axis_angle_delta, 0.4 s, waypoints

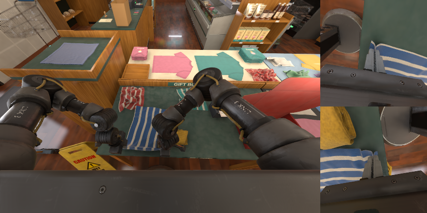R 287 -19 844, 5 7 -100, -100 4 -5, 2. L 300 214 844, 4 -7 -100, 100 -5 4, 2. Base. Head 0 54. Camera 123 0 1502, 58 0 -81, 0 -100 0

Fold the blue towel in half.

right position: 3.6 -0.5 4.4; rotation: 0.80 -0.60 0.00 2.5; gripper: 0.3
left position: 3.7 -0.4 4.4; rotation: -0.85 -0.53 -0.01 2.6; gripper: 0.3
base: 0.0 0.0 0.0
head: -0.1 -0.1
